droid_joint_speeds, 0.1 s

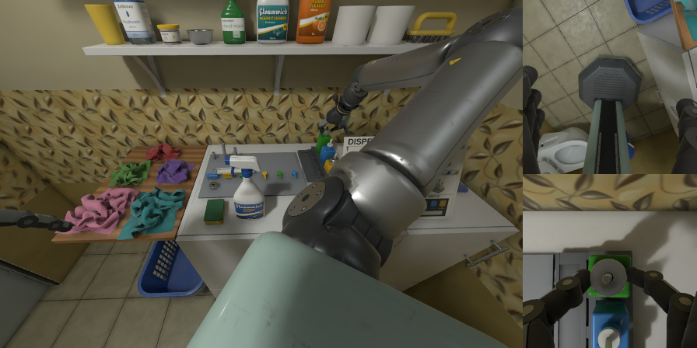R joints 37 133 -76 89 -32 17 -144, 188 -873 1009, 28 -42 -86, -81 -59 1, 29, tips 0 -25 144, 23 91 139, 0 21 146, -23 92 138. L joints 142 10 -117 96 -69 50 -98, 484 29 1132, 0 0 -100, 0 -100 0, 126, tips 0 76 145, 23 -74 147, 0 -74 147, -23 -74 147. Torso joints 676. Base. Head -61 42. Camera 93 -75 1409, 36 -64 -68, -87 -49 0

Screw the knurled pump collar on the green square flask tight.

[-0.16, -0.22, 0.50, 0.02, -0.88, -0.59, 1.29, 0.88, 0.000, 0.000, 0.000, 0.000, -0.016, 0.012, 0.000, 0.000, 0.000, 0.000, 0.000, 0.000, 0.01, 0.00, 0.01, 0.00, 0.00, 0.00, 0.01, 0.00, 0.000, 0.000, 0.000, 0.000, 0.000, 0.000, 0.000, 0.000, 0.000, 0.000, 0.000, 0.000, -0.001, 0.000, 0.000, 0.00, 0.00, 0.00]
